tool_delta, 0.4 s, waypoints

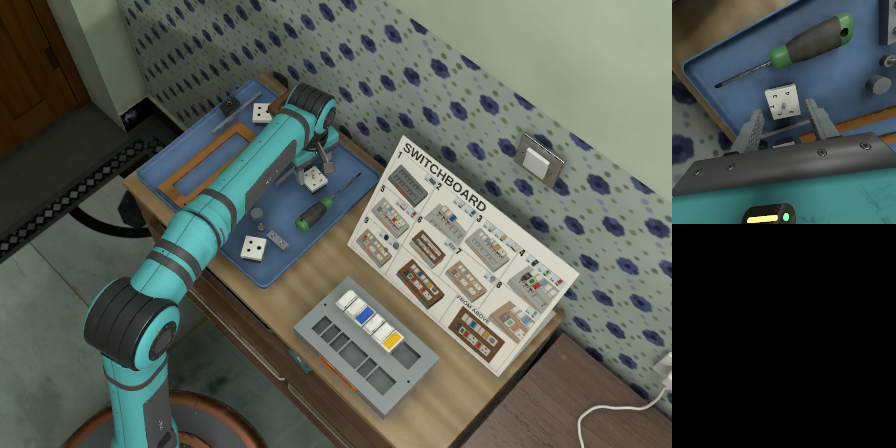R -49 1437 904, 0 100 0, -79 0 -61, 59. Camera 1500, 0 88 47, 100 0 0

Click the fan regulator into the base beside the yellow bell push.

R501500527
